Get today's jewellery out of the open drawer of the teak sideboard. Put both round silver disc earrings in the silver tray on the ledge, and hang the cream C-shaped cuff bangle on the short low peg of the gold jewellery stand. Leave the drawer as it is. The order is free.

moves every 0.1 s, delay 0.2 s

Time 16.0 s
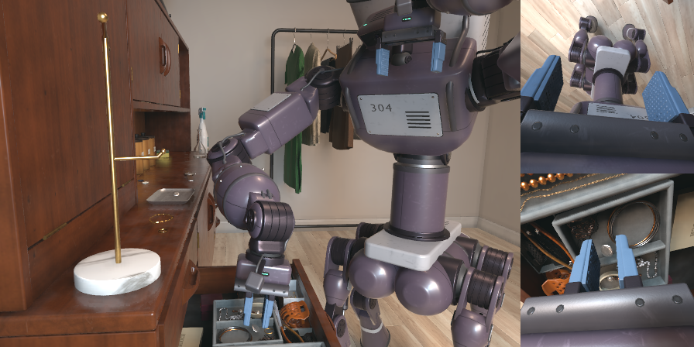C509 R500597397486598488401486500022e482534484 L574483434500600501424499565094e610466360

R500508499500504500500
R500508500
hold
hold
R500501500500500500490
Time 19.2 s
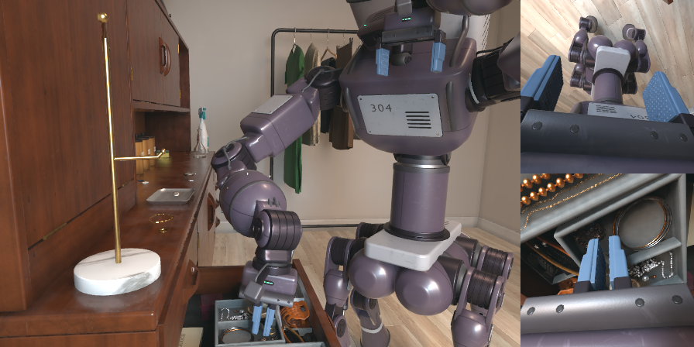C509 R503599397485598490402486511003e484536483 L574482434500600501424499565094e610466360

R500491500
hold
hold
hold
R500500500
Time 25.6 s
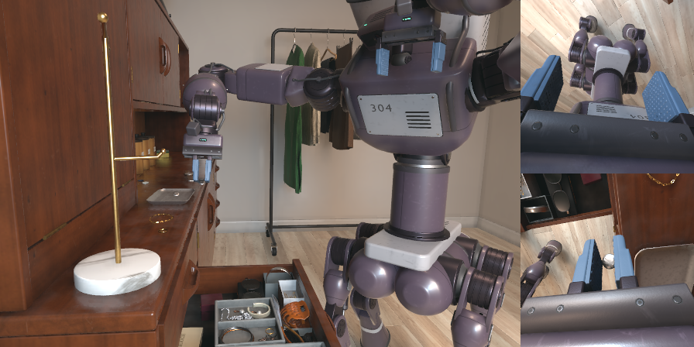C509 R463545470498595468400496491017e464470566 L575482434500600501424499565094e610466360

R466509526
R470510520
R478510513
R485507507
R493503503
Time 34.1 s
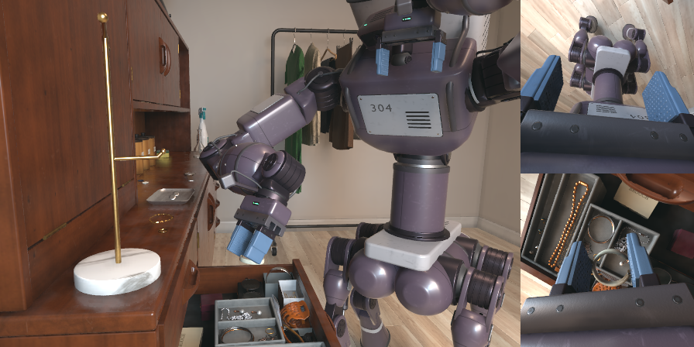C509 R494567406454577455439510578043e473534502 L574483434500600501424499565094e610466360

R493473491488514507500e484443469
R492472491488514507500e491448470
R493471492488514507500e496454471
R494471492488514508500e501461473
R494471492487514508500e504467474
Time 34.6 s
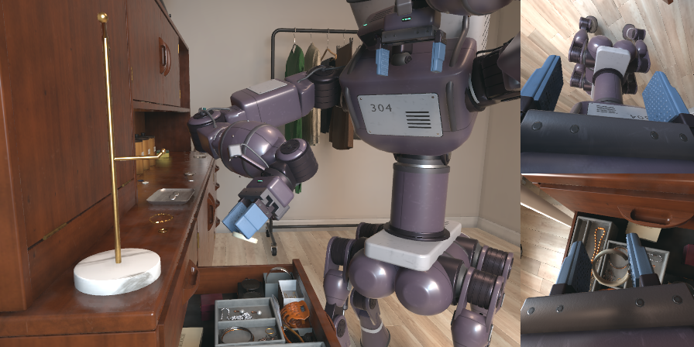C509 R491554402436561453455519587043e467512491 L574483434500600501424500565094e610466360

R495471492487514508500e506472476
R494471492488514507500e508476478
R494471492488514507500e509479479
R495471493488514507500e510482480
R495472493488514508500e510482480
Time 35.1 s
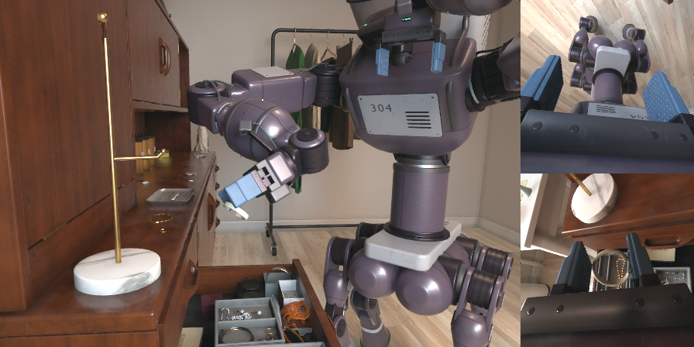C509 R487538397417539461475536590043e470494476 L574482434500600501424500565094e610466360

R495472493488514508500e512477480
R495472493488513508500e513472480
R496472493488513507500e518459476
R492472492488513507500e523449474
R488468490488513507500e525448477
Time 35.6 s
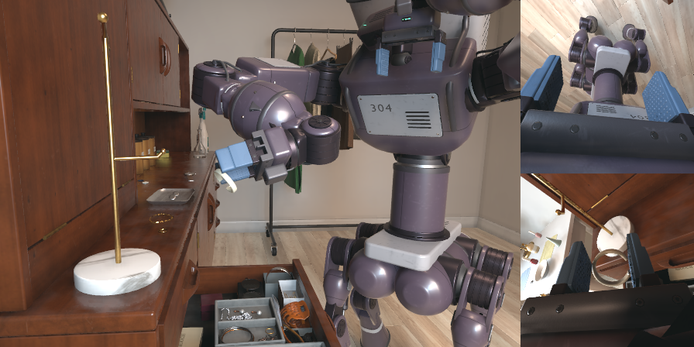C509 R484524394405520476489552585043e476481465 L575482434500600500424500565094e610466360

R482469489490511506500e518464487
R478473489493508504500e508480496
R478484491
R484490494
R493495497
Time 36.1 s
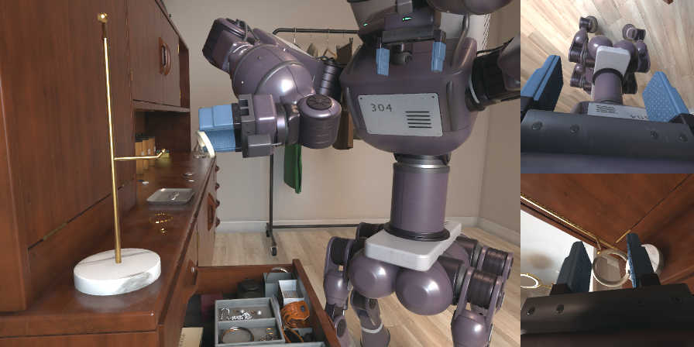C509 R476509388401508492499565576043e483465459 L575483434500600501424500565094e610466360

R498497499
hold
hold
hold
R497504496
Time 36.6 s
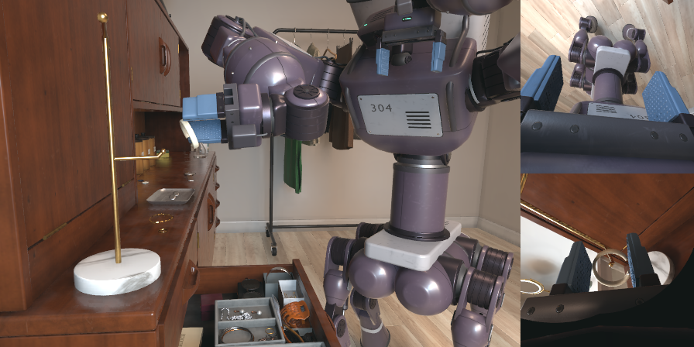C509 R473508387401507492498565576043e483464460 L574482434500600501424499565094e610466360

R493510491
R489516485
R486516483
R484510485
R482505490
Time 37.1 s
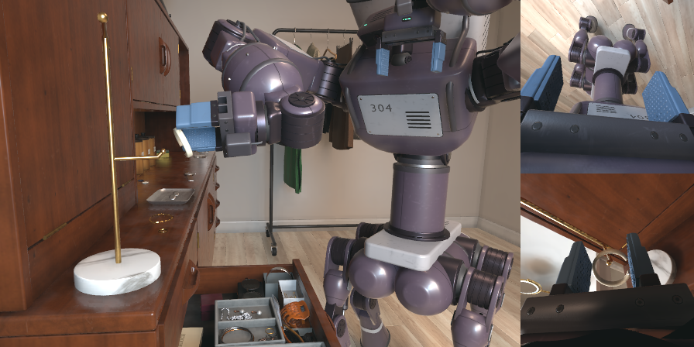C509 R469512383401507492499565576043e485469457 L574483434500600501424500565094e610466360

R483503493
R485505494
R488508495
R490510496
R492510497
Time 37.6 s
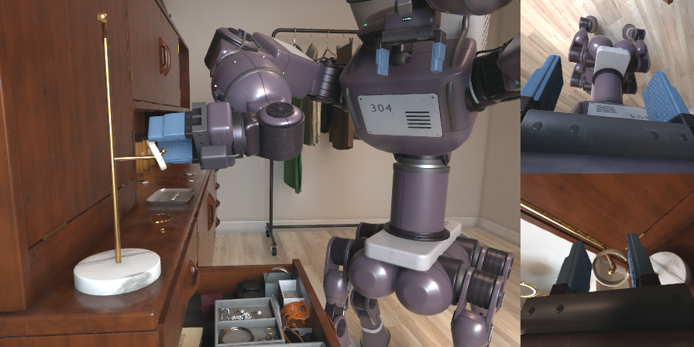C509 R461515378401507492498565576043e485472456 L575482434500600501424499565094e610466360

R494508497
R496505499
hold
R500502500500500500506
hold
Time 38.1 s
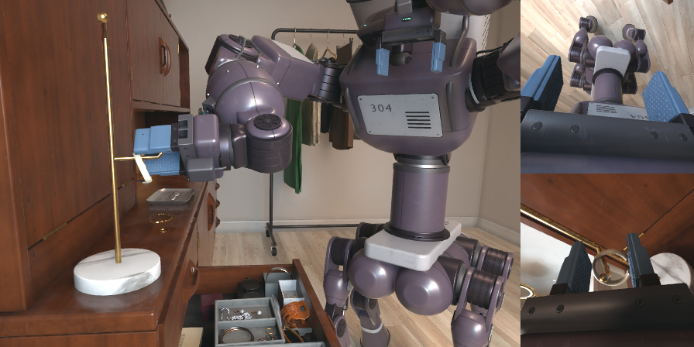C509 R458519377401507491498565576043e485475456 L575482434500600501424499565094e610466360

hold
R500501500500500499500
hold
hold
R500501500500500500511
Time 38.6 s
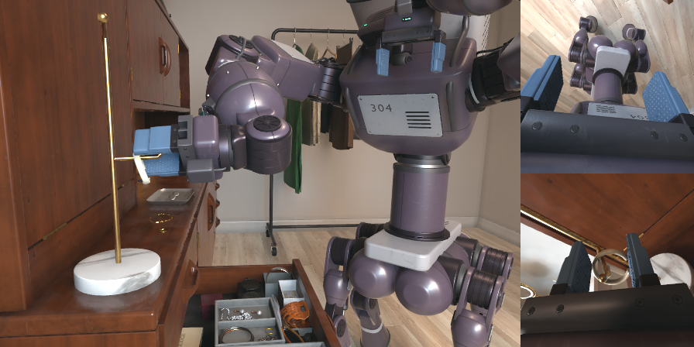C509 R458519377401507492498566575043e485475456 L575483434500600501424499565094e610466360

hold
hold
hold
R504497502
R509496504
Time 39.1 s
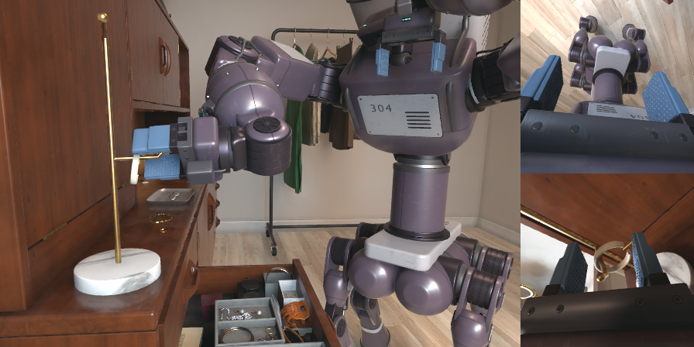C509 R458519377401507491498566575054e485475456 L574483434500600501424499565094e610466360

R517495506500499500500
R524494509501498500500e500487502
R529493510500494500500
R531492510500489500500
R529494509500487500500
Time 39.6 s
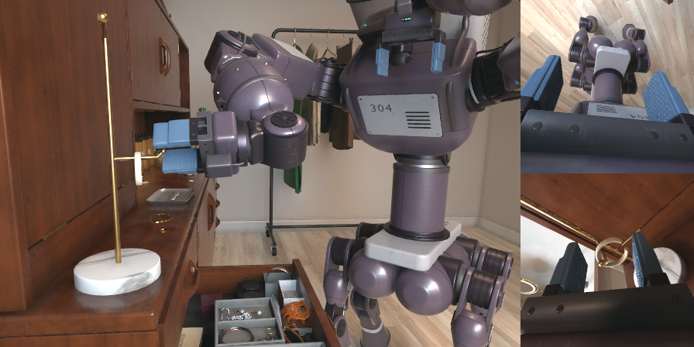C509 R466517380401507489497565576054e485472456 L574483434500600501424499565094e610466360

R524495507500488500500
R519496505500490500500
R512498504500493500500
R506499502500496500500
hold
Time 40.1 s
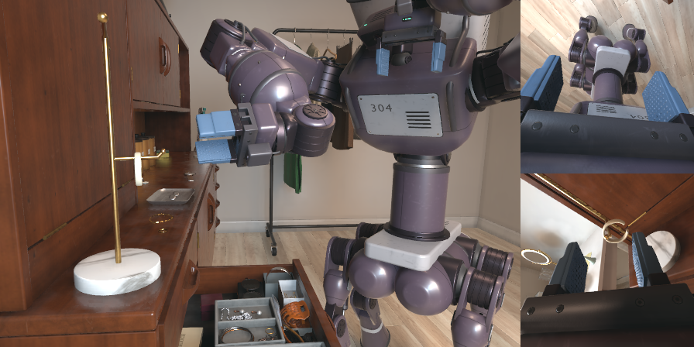C509 R479514384405508469481565573054e482465461 L574482434500600501424499565094e610466360

hold
R500499500
hold
hold
R500501500
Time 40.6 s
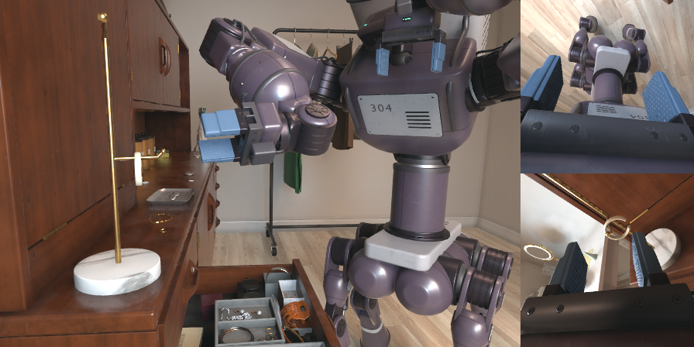C509 R479514384406508468480565573054e482465461 L574482434500600501424499565094e610466360

hold
R500501500
R500501500
hold
hold
hold
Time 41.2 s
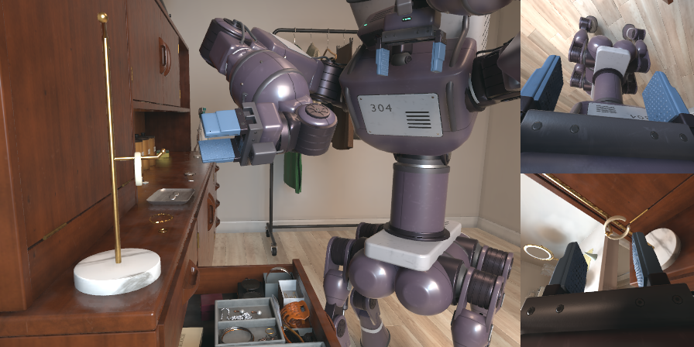C509 R479514384406508468480565573054e482465461 L574482434500600501424499565094e610466360

hold
hold
hold
hold
hold
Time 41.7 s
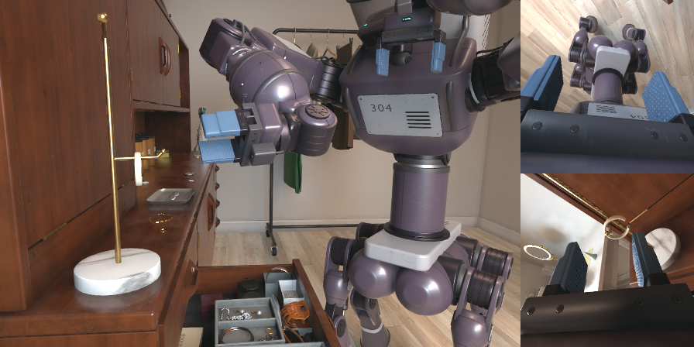C509 R479514384406508468480565573054e482465461 L574482434500600501424499565094e610466360

hold
hold
hold
hold
hold
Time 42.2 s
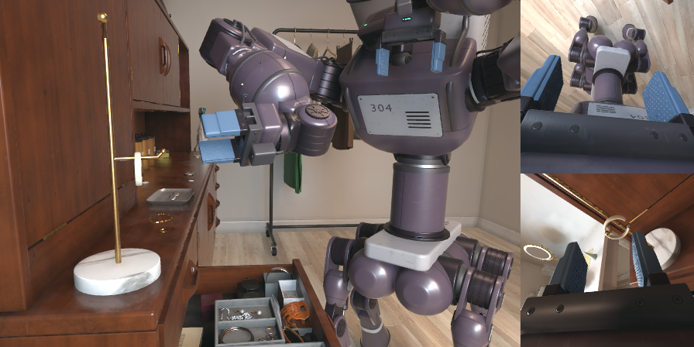C509 R479514384406508468480565573054e482465461 L574482434500600501424499565094e610466360

done
